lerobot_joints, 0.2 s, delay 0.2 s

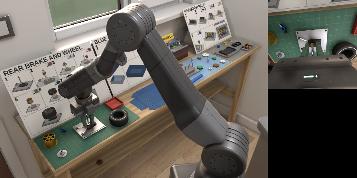R joints -59 48 79 0 52 23, 399 433 33, 0 0 -100, 58 -81 0, 24. Torso joints 355. Camera -390 294 741, 82 -6 -57, -9 -100 -3
{"j1.pos": -58.7, "j2.pos": 48.5, "j3.pos": 79.0, "j4.pos": 0.0, "j5.pos": 52.5, "j6.pos": 23.0, "grip.pos": 22, "t1.pos": 355.0}

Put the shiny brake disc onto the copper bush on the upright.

{"j1.pos": -59.0, "j2.pos": 43.6, "j3.pos": 77.3, "j4.pos": 0.0, "j5.pos": 59.1, "j6.pos": 24.3, "grip.pos": 22, "t1.pos": 355.0}
